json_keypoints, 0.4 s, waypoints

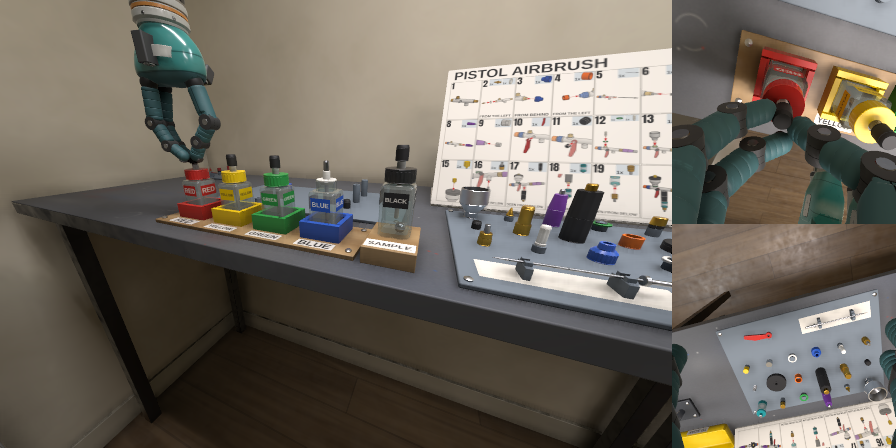R 352 -119 260, 0 0 -100, 0 100 0, 126, tips 0 -75 146, 12 74 147, -12 74 147. L 337 434 108, -1 -1 -100, 41 -91 0, 1, tips 0 11 145, 12 -13 147, -12 -1 145. Base. Head 34 20. Camera 169 53 121, 77 53 -35, 56 -83 0
{"right": {"points": [352.3, -118.9, 379.5, 352.3, -191.9, 259.5, 352.3, -45.8, 259.5], "thumb": [0.0, -74.9, 145.6], "index": [11.5, 73.6, 146.7], "middle": [-11.5, 73.6, 146.7]}, "left": {"points": [337.9, 435.2, 227.6, 341.3, 424.8, 107.6, 332.6, 444.1, 107.6], "thumb": [0.0, 11.0, 144.8], "index": [11.5, -13.1, 146.6], "middle": [-11.5, -1.3, 145.2]}, "base": [0.0, 0.0, 0.000], "head": [0.599, 0.353]}

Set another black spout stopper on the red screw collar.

{"left": {"points": [337.9, 435.3, 228.6, 342.9, 421.2, 108.6, 330.9, 447.7, 108.5], "thumb": [0.0, 15.5, 145.1], "index": [11.5, -17.6, 146.8], "middle": [-11.5, -5.8, 145.2]}, "base": [0.1, 0.1, 0.000]}
